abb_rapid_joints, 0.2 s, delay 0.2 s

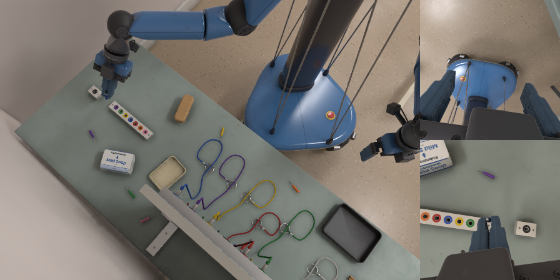R joints 86 21 80 24 -75 -63, 205 -783 96, 42 -39 -82, -45 -87 19, 6. L joints -30 15 96 0 -110 30, 461 -1 96, 0 0 -100, 0 -100 0, 94. Torso joints 722. Base. Camera 687 -513 997, -32 3 -95, 8 100 0
T_ROB_R: MoveAbsJ [86.2,20.7,79.6,23.8,-74.8,-63.2], vmax, fine, tool0;
T_ROB_R: g_MoveTo 6.1;
T_ROB_L: MoveAbsJ [-29.6,14.5,95.8,0.0,-110.3,29.6], vmax, fine, tool0;
T_ROB_L: g_MoveTo 94.0;
Set_torso [721.5];
Set_base [0.0,0.0,0.0];

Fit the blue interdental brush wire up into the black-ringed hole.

T_ROB_R: MoveAbsJ [91.6,31.4,60.3,24.4,-70.4,-52.5], vmax, fine, tool0;
T_ROB_R: g_MoveTo 6.4;
T_ROB_L: MoveAbsJ [-29.5,14.6,95.7,0.0,-110.3,29.5], vmax, fine, tool0;
Set_base [0.1,-0.1,0.0];
